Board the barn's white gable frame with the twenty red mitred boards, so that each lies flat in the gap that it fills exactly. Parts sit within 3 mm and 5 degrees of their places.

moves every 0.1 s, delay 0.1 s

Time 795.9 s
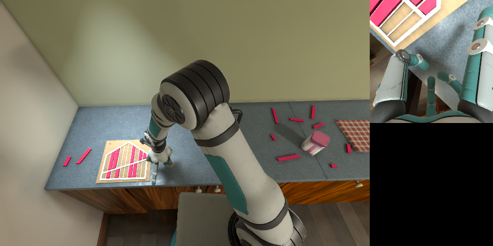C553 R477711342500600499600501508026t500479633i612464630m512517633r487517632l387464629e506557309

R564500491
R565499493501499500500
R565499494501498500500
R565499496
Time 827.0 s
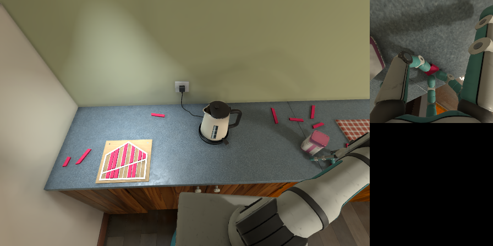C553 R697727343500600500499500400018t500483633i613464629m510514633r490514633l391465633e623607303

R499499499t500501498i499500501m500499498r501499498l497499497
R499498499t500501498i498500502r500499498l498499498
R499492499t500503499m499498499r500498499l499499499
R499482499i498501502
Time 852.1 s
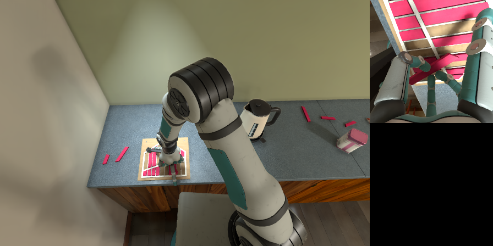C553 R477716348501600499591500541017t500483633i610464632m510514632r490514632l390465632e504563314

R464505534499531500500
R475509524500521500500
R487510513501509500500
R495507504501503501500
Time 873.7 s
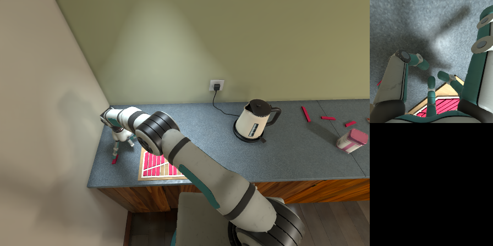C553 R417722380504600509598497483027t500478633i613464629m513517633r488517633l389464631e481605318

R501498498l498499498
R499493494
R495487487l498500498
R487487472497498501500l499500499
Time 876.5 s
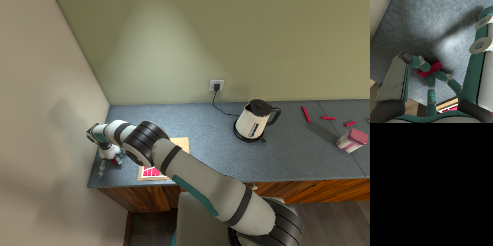C553 R405725354500600498599500489017t500483633i610464631m509513632r491513633l389464631e475603309

R516480495500484500500
R524482492500471500500i499500500m500499500
R528485491500464500500
R529489492500461500500
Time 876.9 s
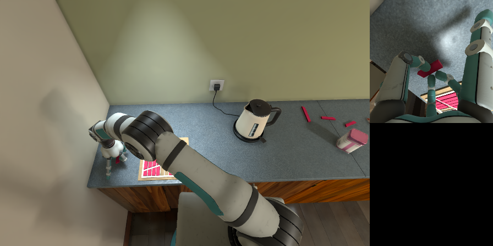C553 R414718352501600498597500526017t500483633i607465635m509513632r491513632l391465633e479590308

R529493492500460500500
R527495492500460500500
R526496492500460500500
R525497493500460500500
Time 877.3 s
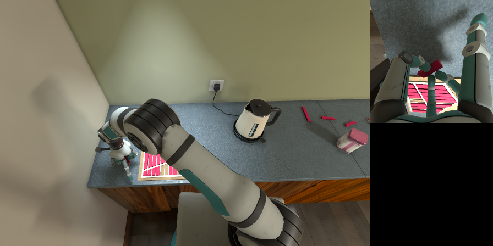C553 R425716349501600499565500576017t500483633i605466636m509513633r491513633l391465633e483580308

R524497493500460500500
R524498493500461499500
R524498493500461499500
R524499493500460500500
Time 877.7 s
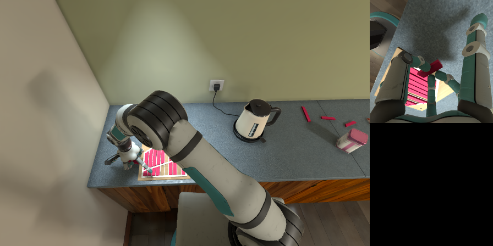C553 R435716346502600500511500599017t500483633i605466636m509513633r491513633l391465633e486574307

R524499493500460500500
R524499493500460500500
R524499492500460500500
R524499492500460499500
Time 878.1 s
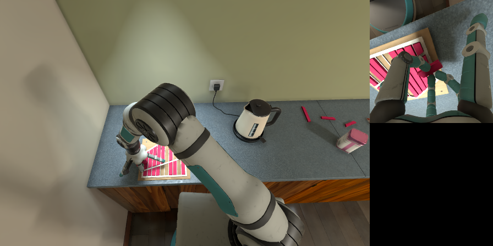C553 R445716343501600501453500588017t500483633i604466636m509513633r491513633l391465633e490569306

R525499492500461499500
R526499493500461500500
R528500492500460500500
R529501492500460500500
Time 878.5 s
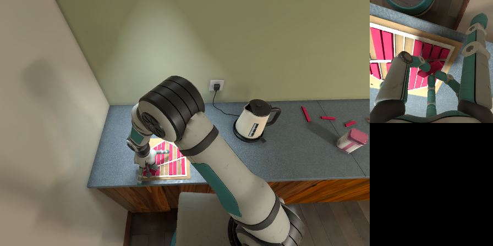C553 R456716340501600502411500546017t500483633i604466636m509513633r491513633l391465633e494564306

R531504491500462500500
R530507491500466500500
R522510493500477499500
R513511496500488499500
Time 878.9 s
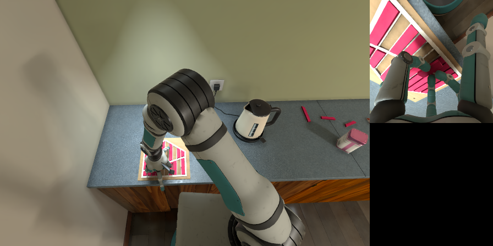C553 R467719337500600502400500500017t500483633i604466636m509513633r491513632l391465633e497563308

R506508498
R503502499
hold
hold
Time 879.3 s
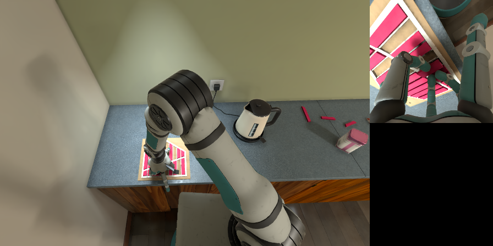C553 R469721337501600502400501496017t500483633i604466636m509513633r491513632l391465633e497564309

R500499499500500501500
R500499499
R501500499
R500501498
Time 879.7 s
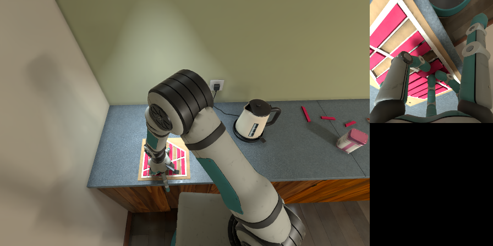C553 R469721337500600502400500496017t500483633i604466636m509513633r491513632l391465633e497564309

R499502498
R500503499
R501503499t500501500i503499498r500499500
R501503499t500499500i501500500m500499500r500499500
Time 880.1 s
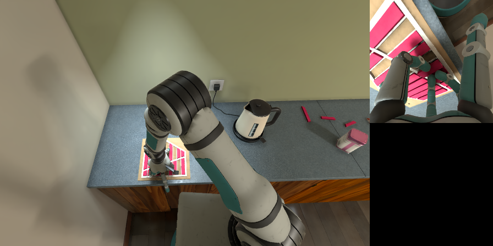C553 R469723337500600502400500496017t500483633i605466636m509513633r491513633l391465633e496565310

Rm500501500r500501500
R501500499i499500501m501501500r499501500
Rt500497500i502499498m502503500r498503500l499500499
Rt500496500i505498495m503504500r497504500l498499498
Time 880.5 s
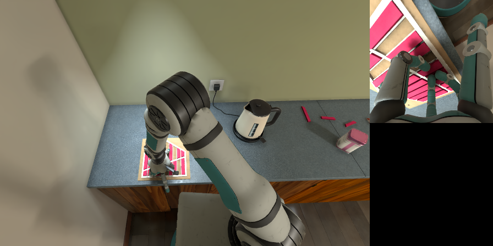C553 R469724337500600502400500496019t500482633i605466636m510514633r490514633l391465633e496566310

Ri507498494l497499497
hold
Ri504499496
Ri502500498l496499496
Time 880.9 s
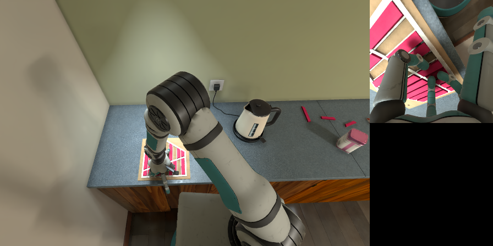C553 R469724337500600502400500496027t500478633i611464631m512517633r488517633l391464633e496566310

R500499500
hold
hold
hold
R504493499
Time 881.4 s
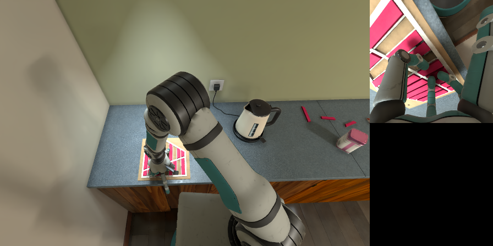C553 R468724337500600502400500496027t500478633i612464629m512517633r488517633l391465632e496566310

R510486501500502500500
R525482506500514500500
R539483509500526500500
R546488511500534500500
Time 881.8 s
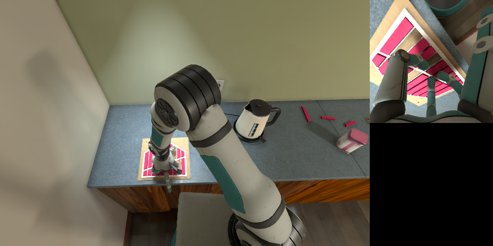C553 R478717339500600502401500516027t500478633i612464629m512517633r488517633l391465632e504560310

R545494511500538500500
R543497511500540500500
R542498511500540500500
R543499510500539500500
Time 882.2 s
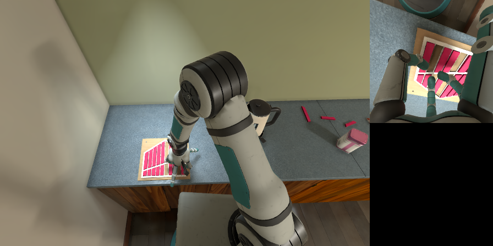C553 R497716344500600501427500568027t500478633i612464629m512517633r488517633l391465632e514557315

R545500510500539500500
R546501511499537500500
R545503511500532500500
R533506508500520499500
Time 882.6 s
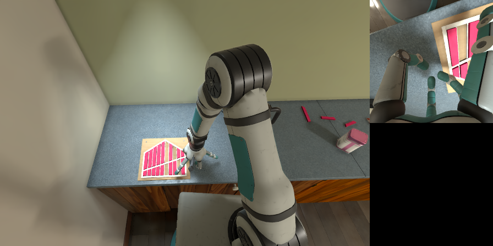C553 R516717349500600500473500596027t500478633i612464629m512517633r488517633l391465632e526557320

R520507504500509499500
R508504501
R503501500
hold
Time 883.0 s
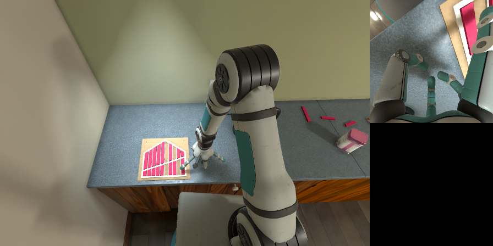C553 R521719351501600500481500598027t500478633i612464629m512517633r488517633l391465632e529558323

hold
hold
B501495500
B501488500
B502478500
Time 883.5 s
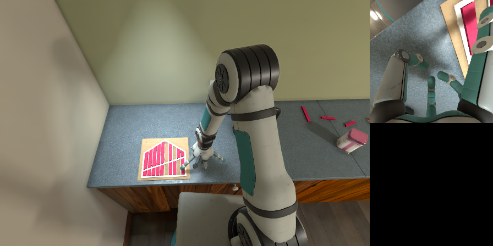C553 R521719351501600500481500598027t500478633i612464629m512517633r488517633l391465632e531558323

B503470500
B504462499
R501499499 B504455499
B505448499
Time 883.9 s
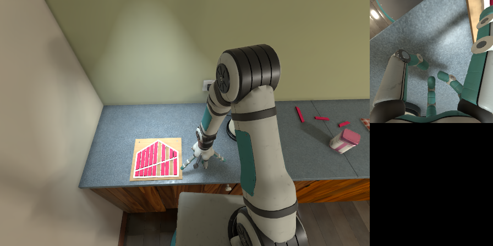C553 R522719351501600500481500598027t500478633i612464629m512517633r488517633l391465632e532558323

B506442500
B507438500
B507434499
B507432499
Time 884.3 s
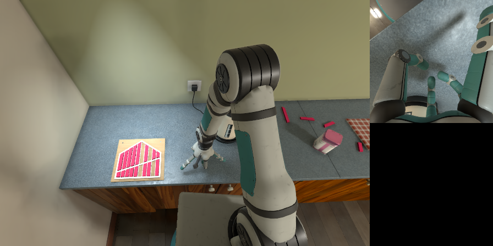C553 R521719351501600500481500598027t500478633i612464629m512517633r488517633l391465632e533558323

B507431499
B507431499
B506431499
B506433500
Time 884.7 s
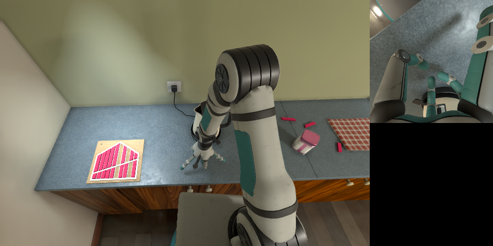C553 R521719351501600500481500598027t500478633i612464629m512517633r488517633l391465632e532558323

B506436500
B506441499
B506446499
B505453499
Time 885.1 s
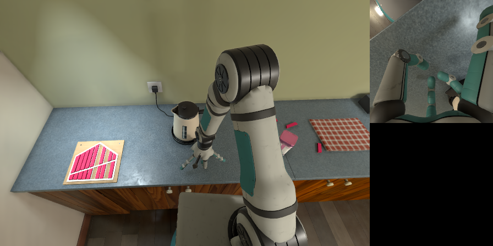C553 R520719351501600500481500598027t500478633i612464629m512517633r488517633l391465632e531559323

B504460500
B503467500
B502475500
B501484499
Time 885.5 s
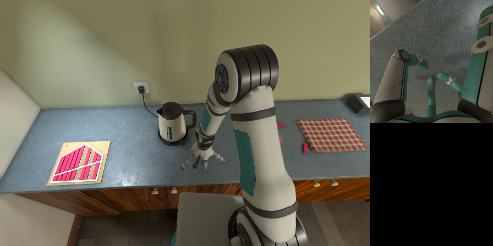C553 R520719351501600500481500598027t500478633i612464629m512517633r488517633l391465632e529558323

B501493500
hold
hold
hold
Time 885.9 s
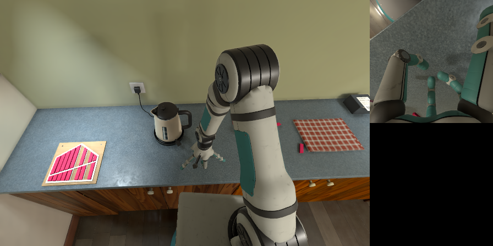C553 R521719351501600500481500598027t500478633i612464629m512517633r488517633l391465632e528558323

hold
hold
R504493503
R508488508500502500500
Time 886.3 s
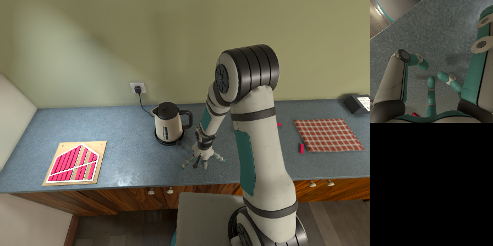C553 R521719351501600500481500598027t500478633i612464629m512517633r488517633l391465632e529558322

R518487521500509500500
R529490534500518500500
R537494543500526500500
R542498546500532500500
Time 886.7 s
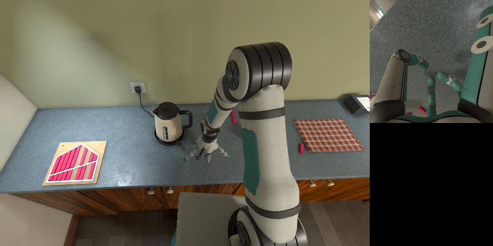C553 R530714362501600500500500600027t500478633i612464629m512517633r488517633l391465632e538558324

R544499545501535500500
R545499543501538500500
R545498541501539500500
R545499538501539500500
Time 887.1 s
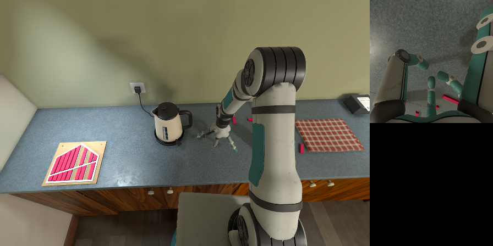C553 R548714382500600499552500586027t500478633i612464629m512517633r488517633l391465632e549564330

R545499534501539500500
R546499531501539500500
R547499529501540500500
R548499526501540500500
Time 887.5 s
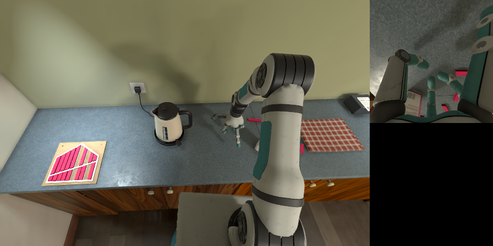C553 R568714397499600500591501542027t500478633i612464629m512517633r488517633l391465632e560572334

R550499522501539500500
R552499519501539499500
R554499516501539499500
R555499513501540499500
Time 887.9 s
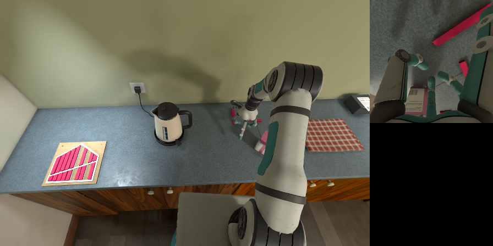C553 R590714407500600501599500484027t500478633i612464629m512517633r488517633l391465632e571580336

R558500509501540500500
R561500506501539500500
R563501502500537499500
R562504499500534499500
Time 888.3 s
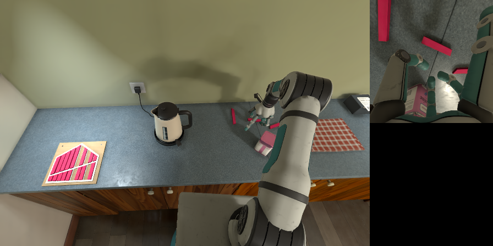C553 R615714411500600501573501431027t500478633i612464629m512517633r488517633l391465632e583591336

R556510497501529499500
R547515496501523499500
R530517496500514499500
R513515498500506500500
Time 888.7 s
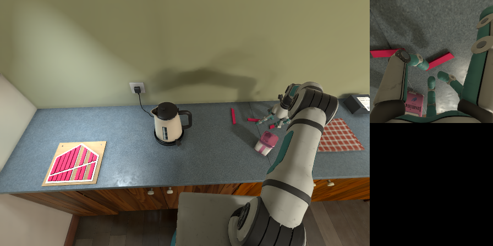C553 R638719410501600501540500408027t500478633i613464629m512517633r488517633l391465632e592604335

R503508499
hold
hold
hold
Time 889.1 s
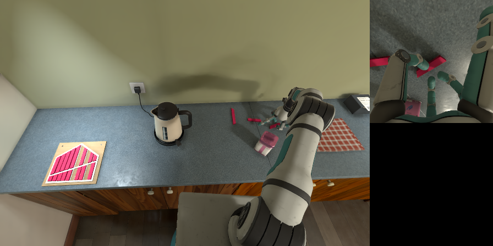C553 R640723409501600501537500407027t500478633i612464629m512517633r488517633l391465632e593607335

hold
hold
R498499499
R497499499
hold
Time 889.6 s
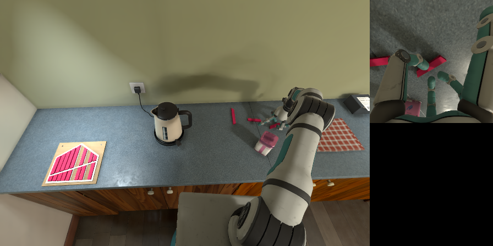C553 R640723409501600501537500407027t500478633i612464629m512517633r488517633l391465632e593607335

R499498499
hold
hold
R499503498
R499507498500501499500
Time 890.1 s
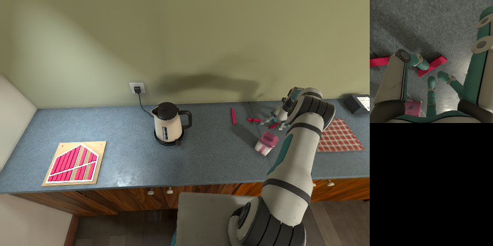C553 R639723409501600501538500407027t500478633i612464629m512517633r488517633l391465632e593607335

R499507498
R499505499
R500504499
Rt500502500m499498500r501498500
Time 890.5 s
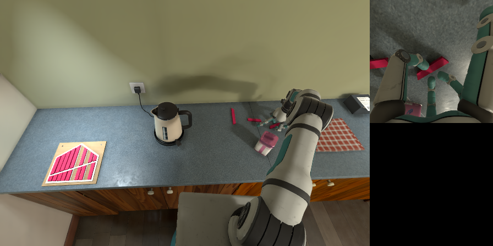C553 R639726409502600501537500407027t500478633i612464629m512517633r488517633l391465632e593609335

R499500499t500505500m497496500r503496500
R498499499t500505500
Rt500505500m497496500r503496500
Rt500505500m497496500r503496500
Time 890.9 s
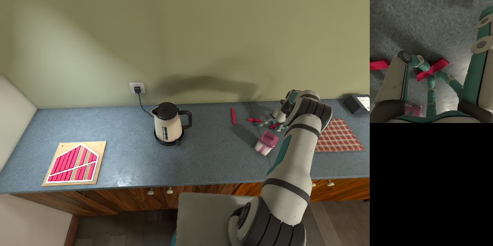C553 R639727409502600501537500407018t500483633i612464629m510514633r490514633l391465632e592609335

Rt500501500m499498500r501498500
Rt500501498i499500501m500498498r500498498l498499498
R499499498t500501498i497501503l499499499
R498492499i496501504m500499498
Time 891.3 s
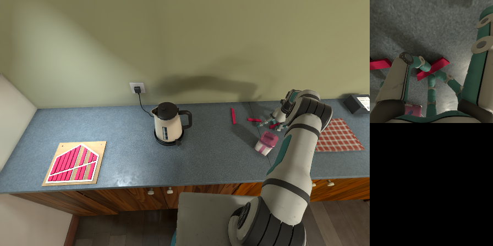C553 R639726409502600501537500407017t500483633i612464630m509513633r491513633l391465633e592609335

R495483500500498500500i496501504r500499499l499500499
R482474503500492500500
R467469505500486500500i499500500m500499500
R452472505500480500500
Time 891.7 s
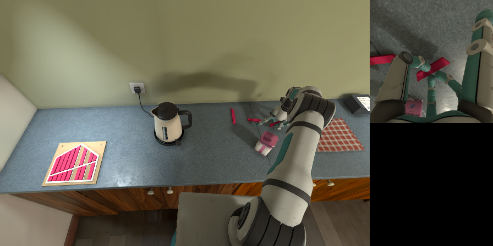C553 R634719410502600501544500410017t500483633i608465633m509513632r491513633l392465634e588598335

R441479502500476500500
R437486497500473500500
R437491492500471501500
R437495487500470501500
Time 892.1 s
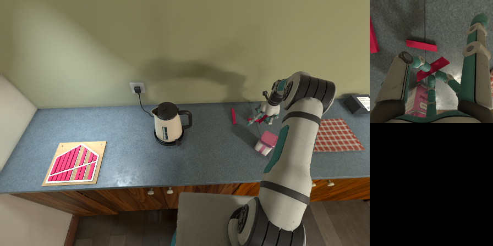C553 R609711411502600502574500432017t500483633i605466636m509513633r491513633l393465634e576583336

R438497483500468500500
R439499478500467500500
R441499475499466501500
R442499473499464501500
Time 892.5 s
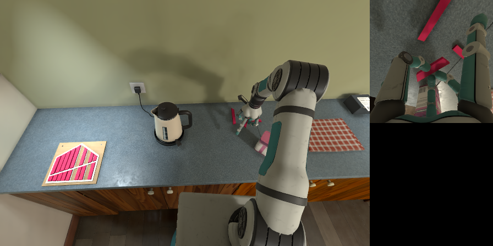C553 R582710403501600503597500475017t500483633i604466636m509513633r491513633l393465634e563572333

R443499472500463501500
R443499469500463501500
R444499468500462500500
R445499468500461500500
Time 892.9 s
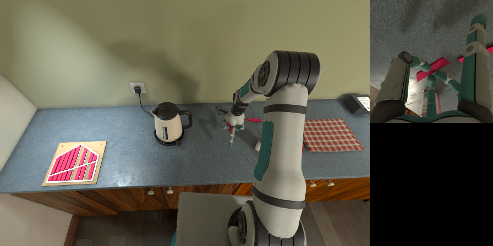C553 R557710391500600502595500530017t500483633i604466636m509513633r491513633l393465634e551563329

R446499468500461501500
R446499467499461501500
R446499467499461500500
R445499468500461500500
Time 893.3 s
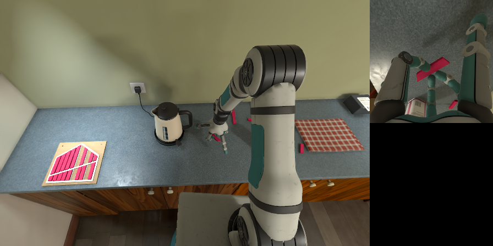C553 R533710377499600501562500579017t500483633i604466636m509513633r491513633l393465634e538558325

R445499469500460501500
R445499470500460501500
R444499471499461501500
R443499472499462501500
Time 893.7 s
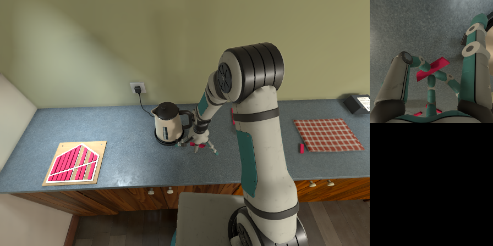C553 R509710364498600501506499600017t500483633i604466636m509513633r491513633l393465634e524556319

R442499474500462501500
R441499477500462500500
R440499480500463500500
R439499482499464501500
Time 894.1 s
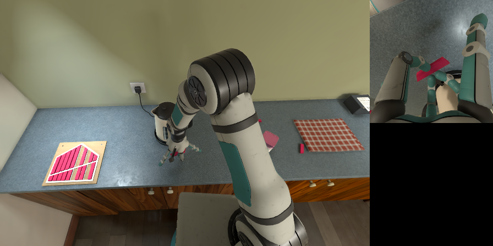C553 R483710354499600499451500587017t500483633i604466636m509513633r491513633l393465634e510558313

R438499485499466501500
R438499490500467501500
R437499494500468501500
R437499498500469501500
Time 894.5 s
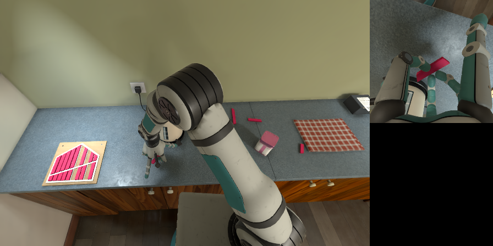C553 R456710348499600498414500551017t500483633i604466636m509513633r491513633l393465634e497564309

R437499501500471501500
R438500506500473501500
R439503510500475501500
R446509513500479501500
